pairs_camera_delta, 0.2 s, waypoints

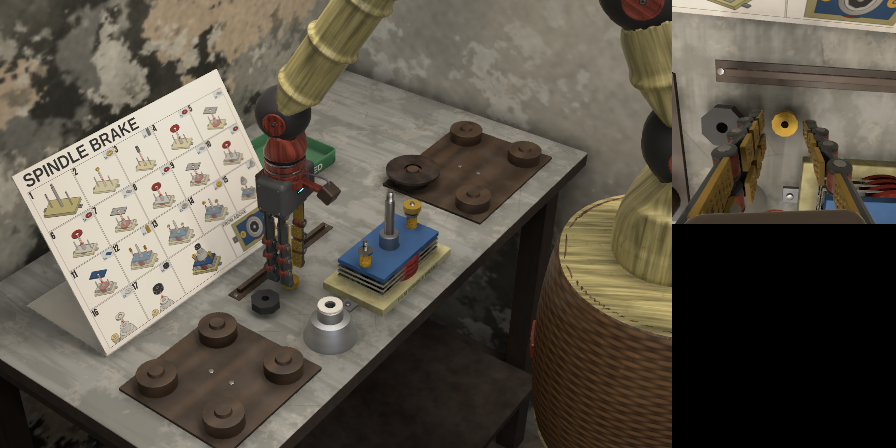R -75 63 1668, 1 81 58, 52 -50 70, 40. Base. Camera 1072, -1 -81 -58

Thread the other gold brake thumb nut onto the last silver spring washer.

position x=+1 y=+0 z=+1 | base forward=+0 left=+0 turn_left=+0.0
